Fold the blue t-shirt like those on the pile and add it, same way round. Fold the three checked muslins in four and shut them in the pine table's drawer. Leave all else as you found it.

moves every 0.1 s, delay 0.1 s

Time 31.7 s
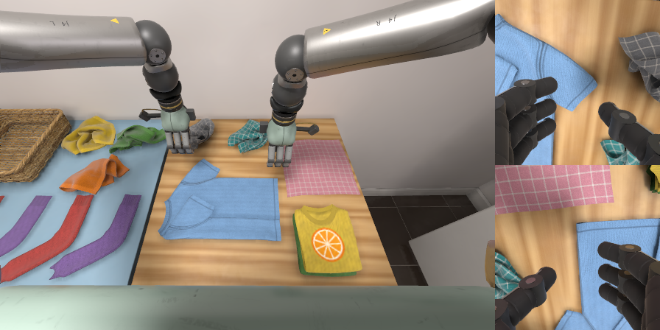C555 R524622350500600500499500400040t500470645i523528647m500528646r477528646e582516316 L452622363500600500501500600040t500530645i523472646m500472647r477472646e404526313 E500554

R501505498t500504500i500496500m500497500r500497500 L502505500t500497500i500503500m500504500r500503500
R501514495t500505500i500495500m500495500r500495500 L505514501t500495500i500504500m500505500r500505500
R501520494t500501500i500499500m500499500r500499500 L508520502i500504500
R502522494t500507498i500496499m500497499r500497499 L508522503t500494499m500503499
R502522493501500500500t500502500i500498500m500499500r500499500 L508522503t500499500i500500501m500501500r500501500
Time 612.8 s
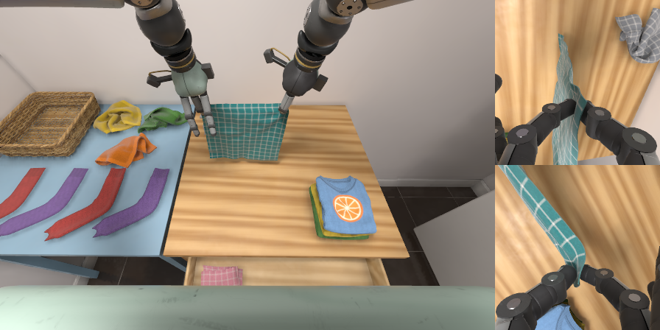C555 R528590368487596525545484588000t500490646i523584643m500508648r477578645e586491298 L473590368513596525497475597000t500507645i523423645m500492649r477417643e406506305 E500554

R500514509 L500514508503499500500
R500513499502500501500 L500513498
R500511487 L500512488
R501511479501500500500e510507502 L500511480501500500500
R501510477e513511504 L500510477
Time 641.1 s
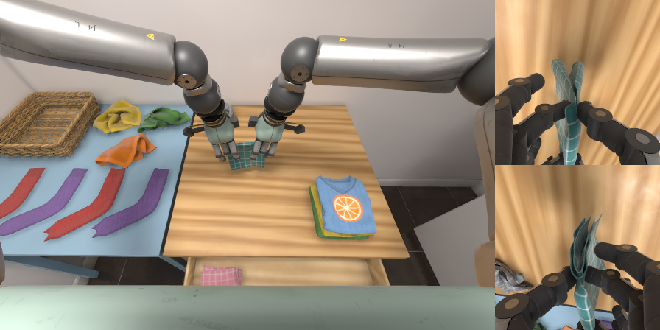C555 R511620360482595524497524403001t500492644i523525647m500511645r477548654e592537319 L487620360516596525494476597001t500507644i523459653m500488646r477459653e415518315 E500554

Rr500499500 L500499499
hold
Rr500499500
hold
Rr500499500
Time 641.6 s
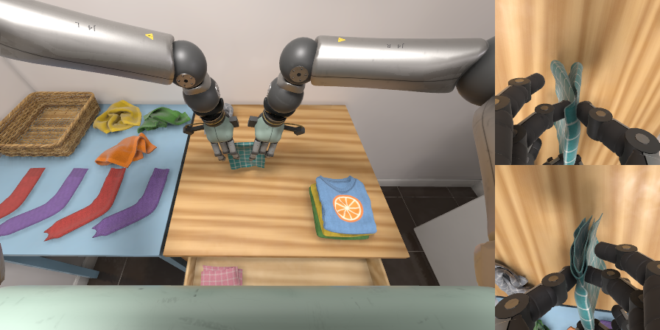C555 R511620360483595524496524403001t500492644i523525647m500511645r477547654e591537319 L487620360517596524496476597001t500507643i523459653m500488646r477459653e414518315 E500554

Rr500499500
hold
Rr500499500
hold
Rr500499500
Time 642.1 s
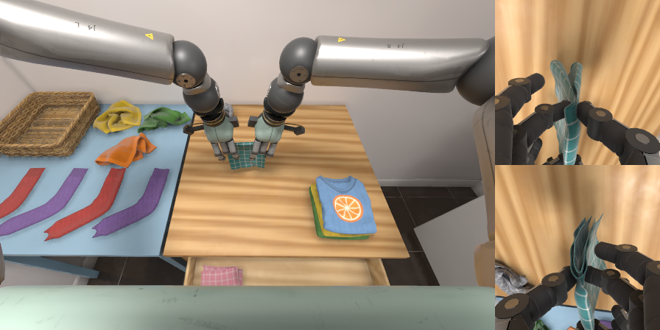C555 R511620360483595524496524403001t500492644i523525647m500511645r477546654e591537319 L487620360517596524496476597001t500507643i523459653m500488646r477459653e414518315 E500554

hold
hold
Rr500499500
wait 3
Rr500499500
B498499500
B489497500
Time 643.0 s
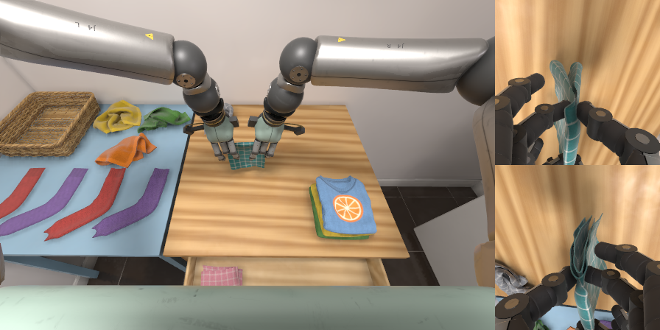C555 R511620360483595524496524403001t500492644i523525647m500511645r477545654e591537319 L487620360517596524496476597001t500507643i523459653m500488646r477459653e414518315 E500554

B477493500
B465489501
B455486501
B447483501
B443482501
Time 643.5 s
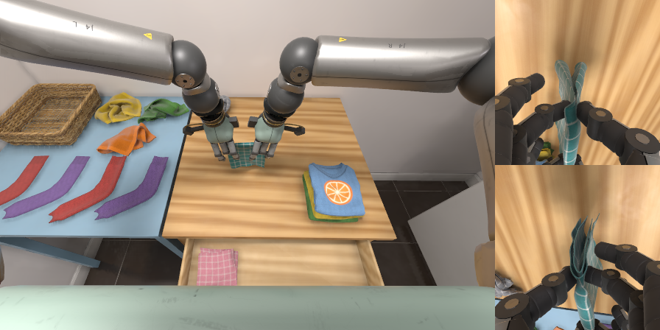C555 R512620359483596524496524403001t500492644i523525647m500511645r477545654e591537321 L487620359517596524496476597001t500507643i523459653m500488646r477459653e413517317 E500554

B442482501
B443483501
B448484501
B455486501
B464489500
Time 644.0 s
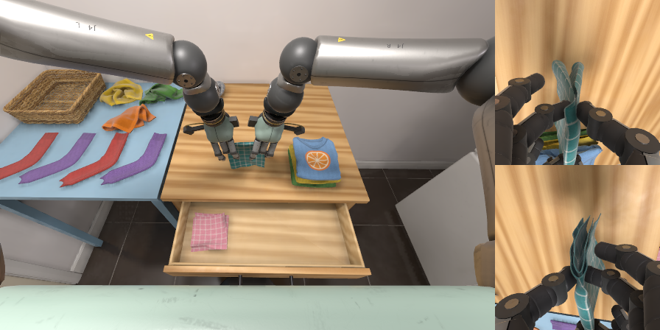C555 R511620360483595524496524403001t500492644i523525647m500511645r477545654e591537319 L487620360517596525496476597001t500507643i523459653m500488646r477459653e414518316 E500554

B475492500
B487496500
hold
hold
hold
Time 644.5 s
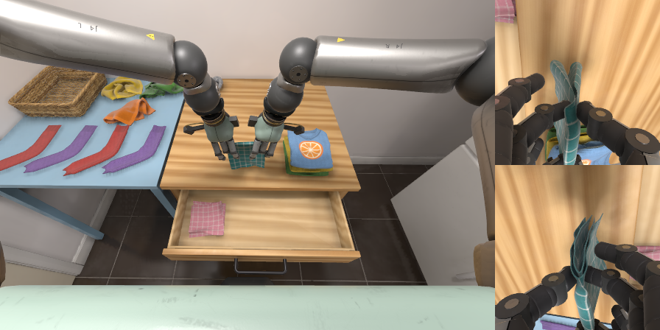C555 R511621361483595524496524403001t500492644i523525647m500511645r477545654e591537319 L487620361517596524496476597001t500507643i523459653m500488646r477459653e414518316 E500554

hold
hold
hold
R500499499
hold
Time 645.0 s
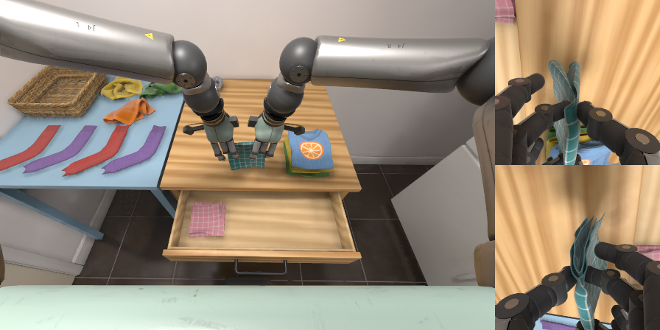C555 R511620360483595524496524403001t500492644i523525647m500511645r477545654e591537319 L487620360517595525496476597001t500507643i523459653m500488646r477459653e414518315 E500554

hold
hold
hold
R501499508502500500500 L500499509502500500500
R501501519503501500500 L500500519503500500500
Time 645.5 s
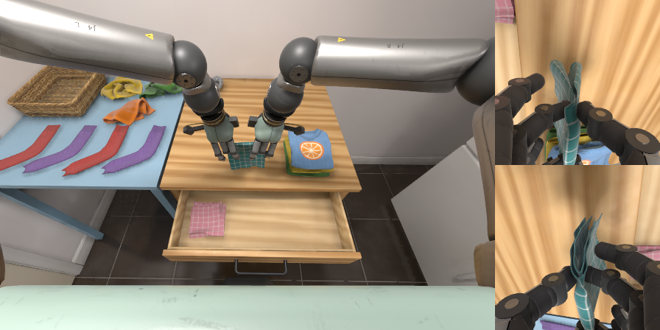C555 R511620361483595525496524403001t500492644i523525647m500511645r477545654e591537319 L487620361517595525496476597001t500507643i523459653m500488646r477459653e414518315 E500554

R500502523503501500500 L501502523503499500500
R500502523503501500500 L501502524503499500500
R500501522504501500500 L500501523504500500500
R501501522504500500500 L500500521504500500500
R501501522504500500500 L500500522504499500500
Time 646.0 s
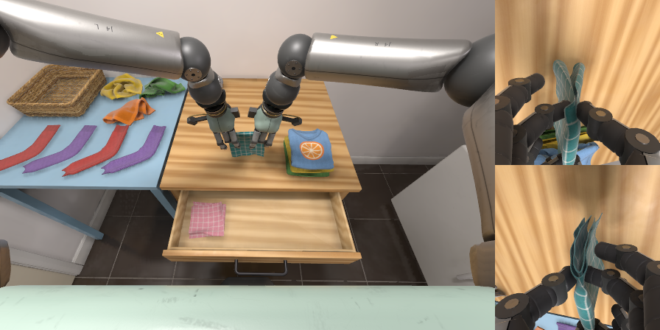C555 R512621372483594530494529405001t500492644i523525647m500511645r477545654e589538320 L488621372517594530495471595001t500507643i523459653m500488646r477459653e417520317 E500554

R500501522503501500500 L500501522503499500500
R500501523503501500500 L500501523503500500500e511505505
R500501523503501500500 L500501523503500500500e511506505
R500501522503501500500 L500501522503499500500e511507505
R500501521503500500500 L500501522503499500500e511508505
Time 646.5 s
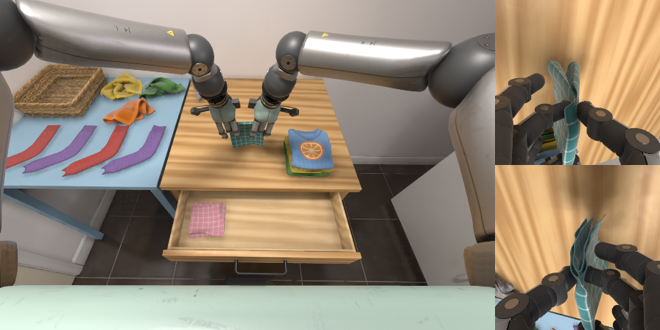C555 R512622386484592535493535406001t500492644i523525647m500511645r477545654e584540321 L488622386516592535494465594001t500507643i523459653m500488646r477459653e422523319 E500554

R501501522503500500500 L500500522503500500500e511508505
R500501522503500500500 L500501522503500500500e512509505
R500501522503501500500 L500502522503499500500e513510505
R500503522503501500500 L500503522503499500500e513511505
R500506521 L501506520e513513505
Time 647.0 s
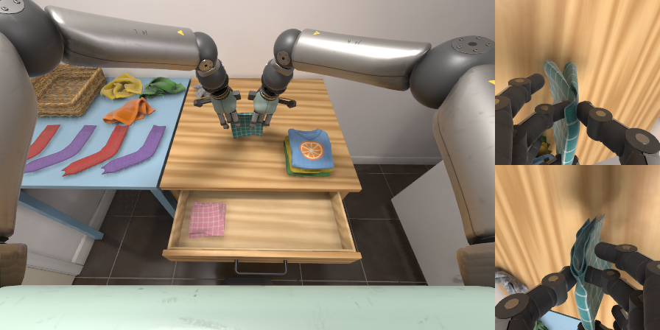C555 R512623400484590540492540408001t500492644i523525647m500511645r477545654e579541323 L488623400515590540493460592001t500507643i523459653m500488646r477459653e428527321 E500554

R500509519502500500500 L500509519502500499500e513515506
R500510516503500500500 L500510516503500500500
R500510510 L499509511
R501508496500500500500 L500508497500500500500
R501507483498500500500 L500508483498500500500
